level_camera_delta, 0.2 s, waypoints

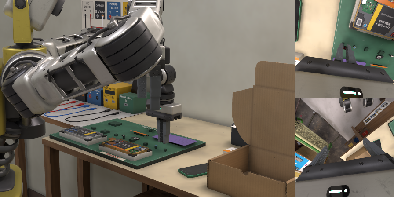R 1 233 1062, 0 100 0, -23 0 97, 110. L 51 468 1522, 0 100 0, -73 0 68, 10. Base. Camera 521, 0 21 98, 100 0 0

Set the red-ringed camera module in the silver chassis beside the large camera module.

R500500500 L468489520500501500497 B500500500
